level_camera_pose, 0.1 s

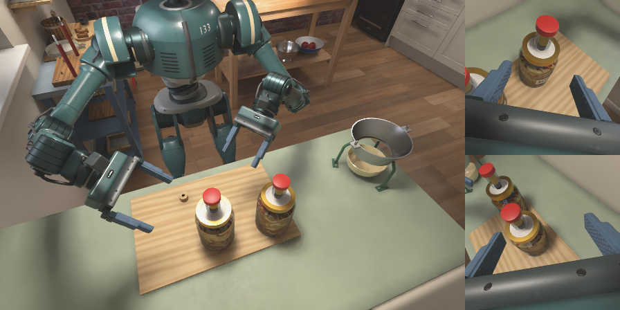R -165 456 268, 80 59 -13, -17 0 -99, 108. L 14 496 428, -47 58 -67, -82 0 58, 80. Base. Camera 1567, -1 76 65, 100 1 0
R459614317580559487483500401108 L504624357453558433418500558080 B500500500

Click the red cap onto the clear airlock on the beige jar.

L504624358453558434418500558080
